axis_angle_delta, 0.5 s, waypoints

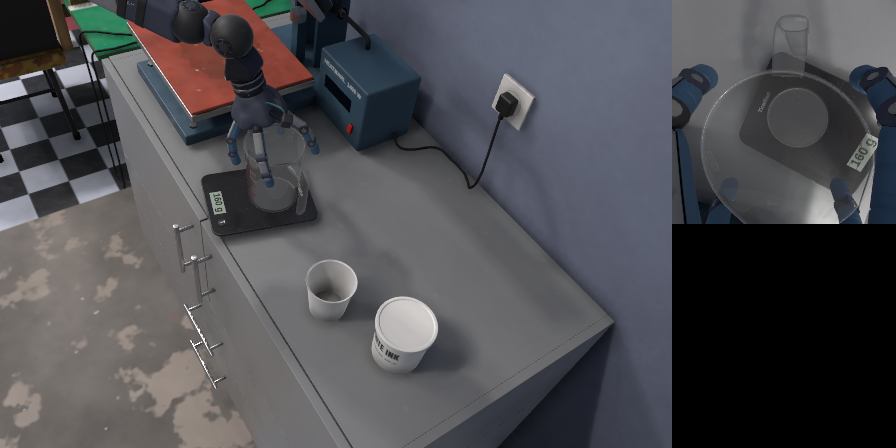R 158 137 137, 25 21 -94, -54 -78 -32, 144, tips 0 -80 147, 79 0 147, 0 80 146, -79 0 147. Base. Camera 884 -286 955, -49 41 -77, 54 84 10

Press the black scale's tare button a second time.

position: -0.1 -0.1 3.1; gripper: 14.2; thumb: 0.0 0.0 0.0; index: 0.0 0.0 0.0; middle: 0.0 0.0 0.0; ring: 0.1 0.0 0.0
base: -0.1 0.0 0.0
